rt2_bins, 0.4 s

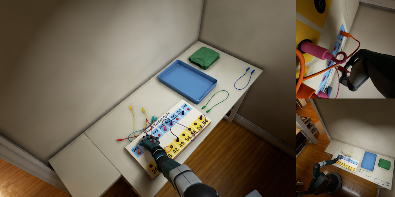R 4 -591 102, -61 -65 -45, 73 -69 2, 1, tips 17 34 107, 19 55 109, 7 45 62. Base. Camera 185 -127 1098, -23 -57 -79, -88 46 -8

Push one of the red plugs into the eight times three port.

0 128 127 153 129 125 128 255 128 128 128 128 128 128 128 128 128 128 128 128
